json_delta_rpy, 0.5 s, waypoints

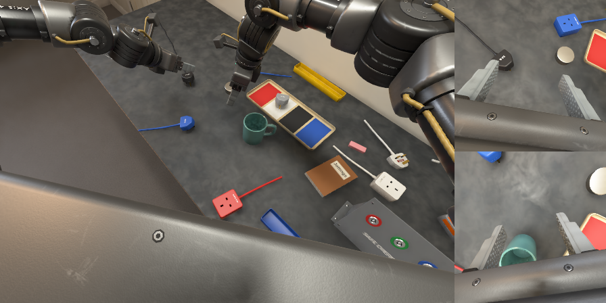R 577 94 155, 0 26 -97, 100 -1 0, 70. L 651 289 173, 68 -27 -69, -37 -93 0, 84. Base. Camera 114 14 628, 47 10 -88, 21 -98 0

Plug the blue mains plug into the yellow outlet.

{"right": {"position": {"x": 0.5, "y": -1.1, "z": -0.3}}, "left": {"position": {"x": 0.7, "y": -1.4, "z": -0.5}, "rotation": {"roll": 0.1, "pitch": 0.1, "yaw": 0.1}}, "base": {"forward": -8.6, "left": -0.8, "turn_left": 11.4}}
